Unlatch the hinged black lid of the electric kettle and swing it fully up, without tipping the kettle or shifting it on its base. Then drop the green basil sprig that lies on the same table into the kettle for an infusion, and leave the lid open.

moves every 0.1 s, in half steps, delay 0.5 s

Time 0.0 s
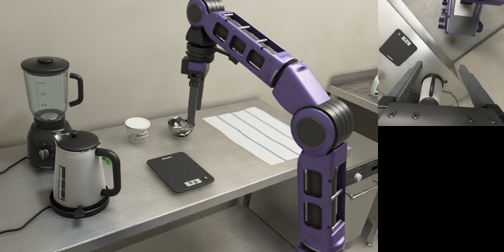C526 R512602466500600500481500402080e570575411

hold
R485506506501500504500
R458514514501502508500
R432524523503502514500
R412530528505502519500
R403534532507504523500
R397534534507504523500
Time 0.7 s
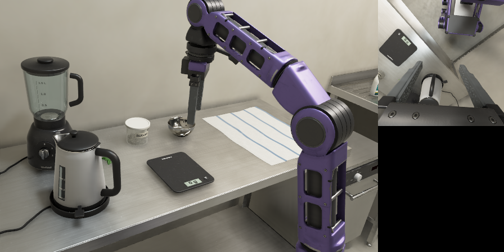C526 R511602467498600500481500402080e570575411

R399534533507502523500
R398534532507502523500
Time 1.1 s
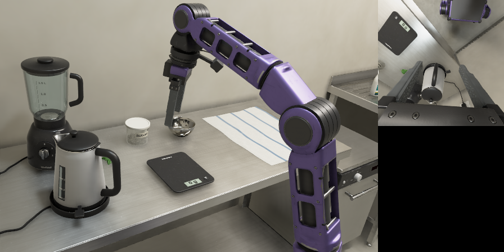C526 R493609472486599503478500402080e564577415

R397534534507504523500
R399532533507502523500
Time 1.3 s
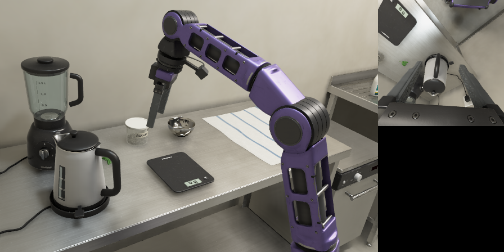C526 R482612476478597506478501403080e559579418

R399532533507502523500
R401532533507504523500
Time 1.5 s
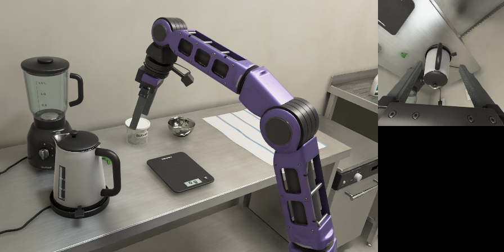C526 R471616479470595508476500403080e555581421

R414526528506504521500
R435518521505502517500
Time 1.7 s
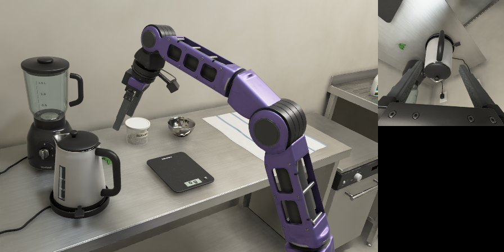C526 R459620483462592510474500403080e550583424

R462510513
R485504506501500504500
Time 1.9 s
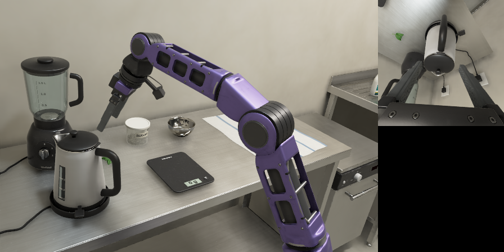C526 R449623487455589512474500403080e546587427

R496500501
R500498500
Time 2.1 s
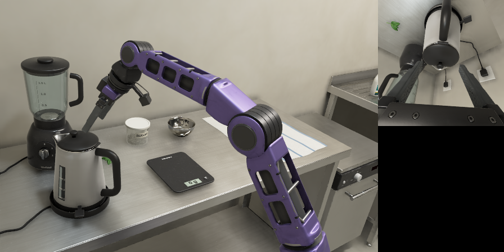C526 R439627490449585515472500404080e541590429

R500500500500500500472
R494508502
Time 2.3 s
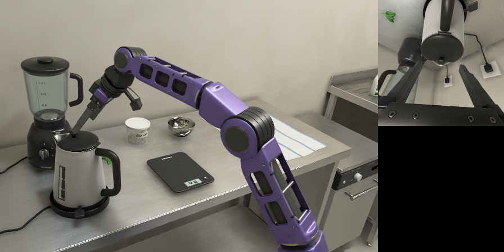C526 R434628491446583516472500404080e539592430

R486520503
R478528504
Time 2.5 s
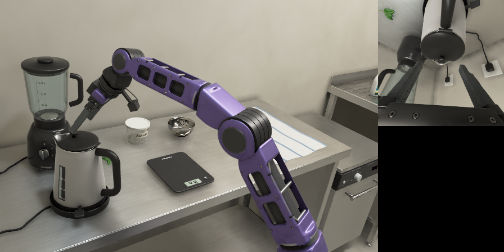C526 R434628491445582516472500404080e539592430

R476530505
R478530504
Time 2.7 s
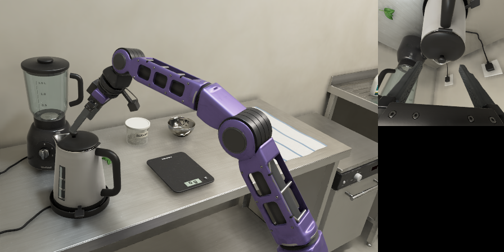C526 R434628491445582516472500404074e539592430

R480528504
R486520503
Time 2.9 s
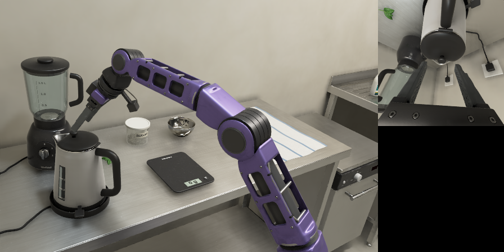C526 R432630492445582516472500404052e538593431

hold
hold
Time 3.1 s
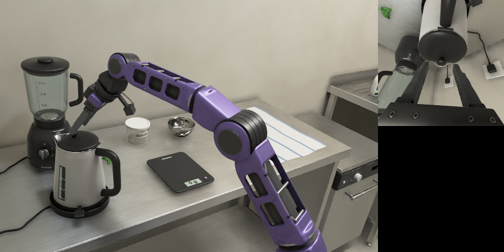C526 R430633492445582516472500404052e536595432

R500500500501500502471
hold
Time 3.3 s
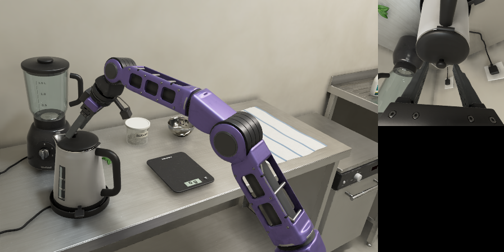C526 R428636493445582516472500404052e534596433

hold
hold
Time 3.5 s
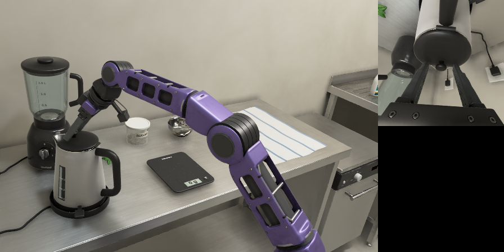C526 R427637493445582516472500404052e533597433

R500500500500500500497
hold
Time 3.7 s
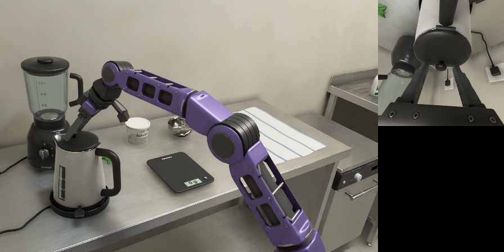C526 R427637493445582516472500404045e534597433

R500500500500500500490
R500500500500500500490
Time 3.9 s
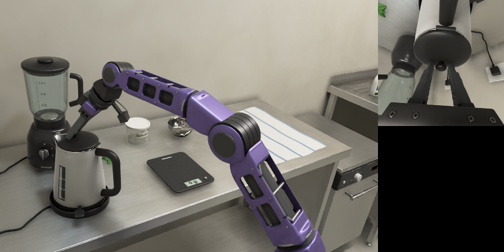C526 R427637493445582516472500404024e534597433

hold
R500500500500500500515
R500496500
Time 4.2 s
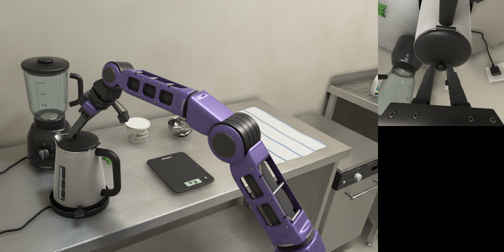C526 R427637493445582516472500404023e534597433

R502492499501500502492
R506488498
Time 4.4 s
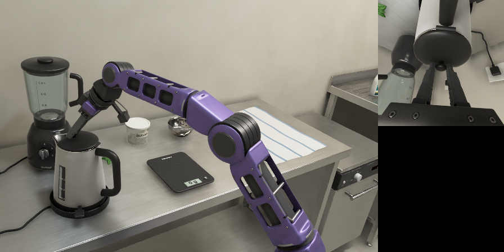C526 R427637493445582516472500404022e534597433

R507484497501500504500
R509480496502500506500
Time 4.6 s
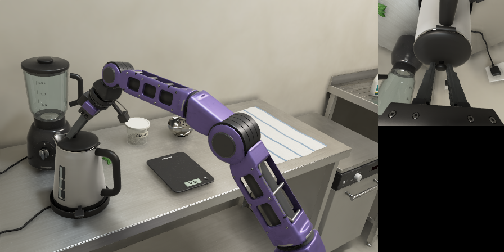C526 R427637493445582516472500404031e534597433

R514476497503500507497
R517474495501500508500
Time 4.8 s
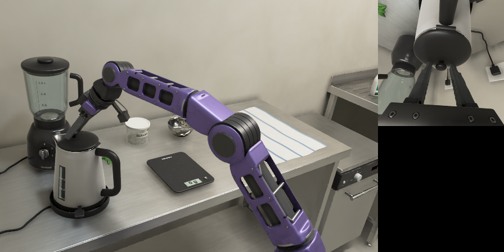C526 R427637493444581516472500404033e534596432

R521476494501500508496
R523478493503500507490
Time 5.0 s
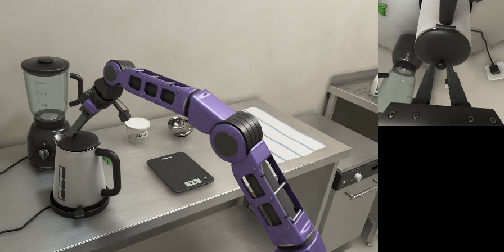C526 R428635493443581517472500404024e536595432

R527478492503500507500
R529480493503500507514
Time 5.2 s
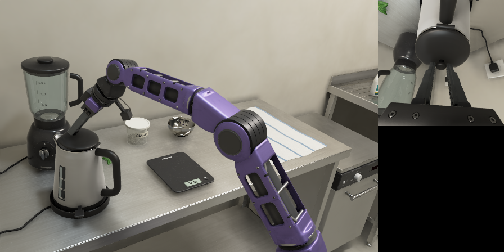C526 R429632492441579518472500404023e538592430

R531484492503500507500
R530488490501500508497
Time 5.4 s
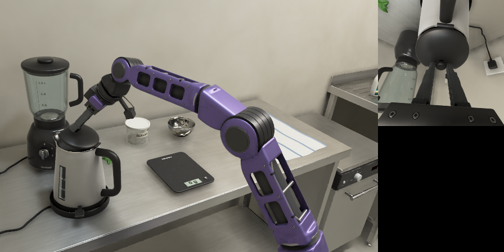C526 R431630492438577518472500404023e542590429

R529488491501500508500
R528492493503500507500
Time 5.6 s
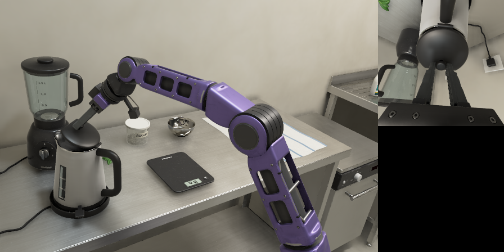C526 R434627491436574519472500404022e546587427

R525496492502500506500
R523498493502500506500
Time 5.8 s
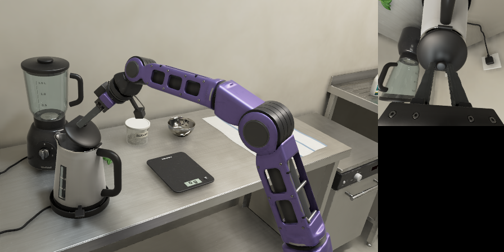C526 R437625490433572520472500404036e550584425

R519500495502500506500
R515500494
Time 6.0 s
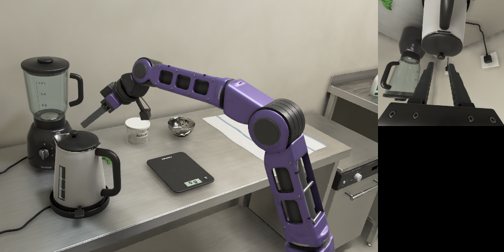C526 R440624489431569520472500404022e555581422

R511502496499500503500
hold
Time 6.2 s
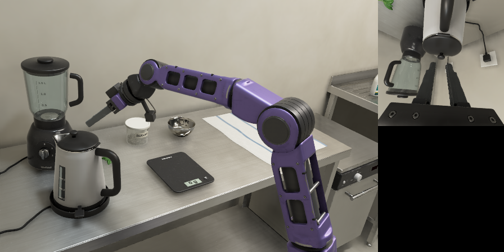C526 R443624488429568521472500404022e558580420

R504500499
hold
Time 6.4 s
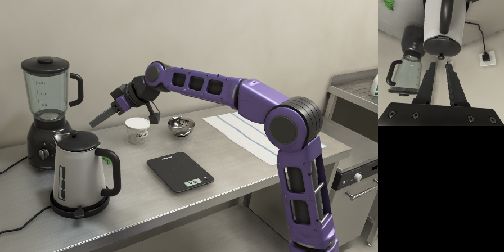C526 R445623487428566522472501404022e561579419

hold
hold
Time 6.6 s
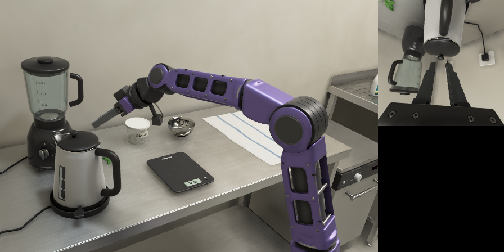C526 R447624487427565522471500404022e562578418

R477512507498500490530
R454522514495500481500
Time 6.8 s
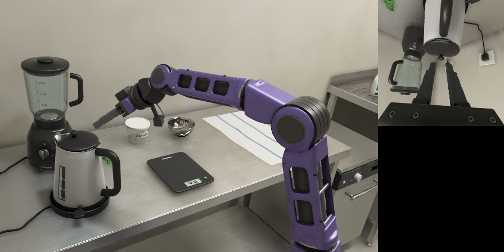C526 R447624487427565522472500404022e562578418

R435532521492500473500
R433532522491500471500
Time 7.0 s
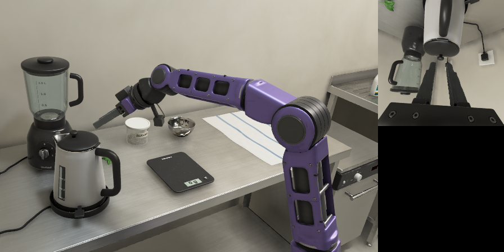C526 R447624487427565522472500404022e563578418

R442536516493500477500
R459534512497500488500
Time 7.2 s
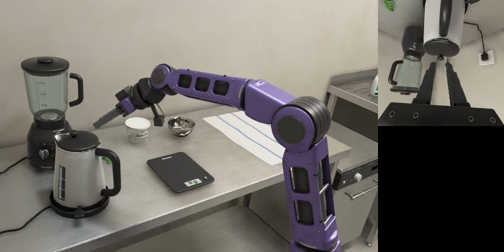C526 R446624487429567521472500404024e560579419

R471528507500500496500
R475528508
